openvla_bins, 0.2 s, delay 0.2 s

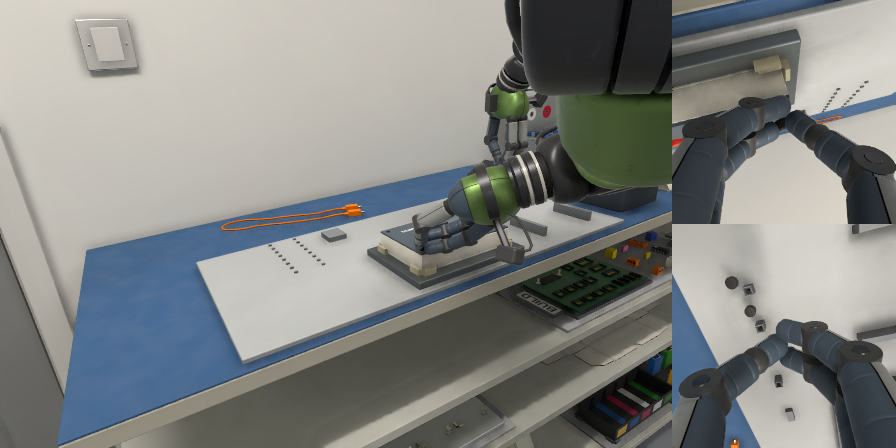R 337 -127 828, 7 93 36, 33 32 -89, 0, tips 0 -6 145, 12 3 146, -12 3 146. L 130 22 569, -42 46 78, -90 -11 -43, 0, tips 0 10 145, 12 -4 146, -12 -10 147. Base. Camera 308, -7 -93 -36

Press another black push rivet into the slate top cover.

128 128 128 128 128 128 0 128 128 128 128 128 128 128 128 128 128 129 128 128 128 128 0 128 128 128 128 128 128 128 128 128 128 128 128
